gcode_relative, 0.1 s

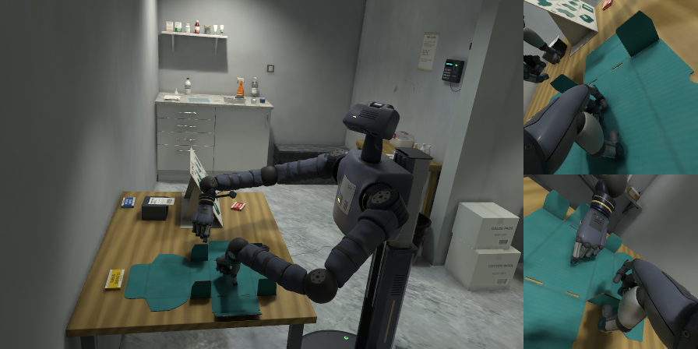R 618 -86 86, 2 12 -99, 14 98 12, 27, tips 16 18 106, 16 76 107, 6 43 75, -10 40 66, -21 39 60. L 527 45 -1, 1 -2 -100, -20 98 -2, 27, tips 16 -18 106, 16 -77 108, 6 -43 75, -10 -40 66, -21 -39 60. Base. Camera 654 1284 861, -16 -93 -34, -99 14 8

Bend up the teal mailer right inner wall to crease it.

T1 G91 G1 X-10.4 Y-18.1 Z-6.6 A0.0 B0.0 C0.0 S26.8
T2 G91 G1 X0.0 Y0.0 Z0.0 A0.0 B0.0 C0.0 S28.9
